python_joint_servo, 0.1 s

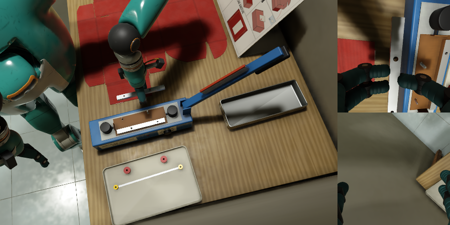R joints 121 41 -83 110 101 -107 -18, 392 -91 285, 20 -43 -88, -27 84 -48, 126, tips 0 -75 146, 12 74 147, -12 74 147. L joints 57 90 -54 143 -101 75 48, 308 271 109, 12 -4 -99, 92 -37 13, 8, tips 0 13 129, 12 -12 131, -12 -12 130. Torso joints 474. Base. Camera 643 172 829, -30 17 -94, 58 81 -5
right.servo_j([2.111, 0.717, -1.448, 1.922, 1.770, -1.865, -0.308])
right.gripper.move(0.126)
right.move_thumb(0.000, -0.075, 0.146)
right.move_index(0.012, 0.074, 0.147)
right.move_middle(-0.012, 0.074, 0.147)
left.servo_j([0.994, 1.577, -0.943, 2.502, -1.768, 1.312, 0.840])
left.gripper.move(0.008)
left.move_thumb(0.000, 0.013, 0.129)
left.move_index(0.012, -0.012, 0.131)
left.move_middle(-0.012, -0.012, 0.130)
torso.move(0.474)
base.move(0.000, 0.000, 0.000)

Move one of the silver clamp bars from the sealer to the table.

right.servo_j([2.111, 0.717, -1.449, 1.923, 1.769, -1.865, -0.307])
left.servo_j([0.744, 1.598, -0.685, 2.511, -1.759, 1.341, 0.777])
left.gripper.move(0.000)
left.move_thumb(0.000, 0.008, 0.126)
left.move_index(0.012, -0.006, 0.128)
left.move_middle(-0.012, -0.008, 0.128)
